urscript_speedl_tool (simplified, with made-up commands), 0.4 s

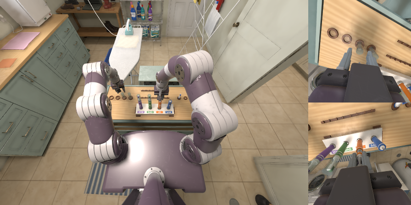R 48 646 407, 0 100 0, 100 0 -1, 18. L -291 737 535, -1 100 6, 98 0 22, 46. Base. Head 0 60. Camera 858, 0 87 49, 100 0 0

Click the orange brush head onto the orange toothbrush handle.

right: speedl(in_tool([-0.001, 0.001, 0.023, 0.00, 0.00, 0.00]), a=5)
right: rq_move(228)
left: speedl(in_tool([0.000, 0.000, 0.000, 0.00, 0.00, 0.00]), a=5)
left: rq_move(129)
set_base([0.000, 0.000, 0.000])
set_head([0.00, 0.00])
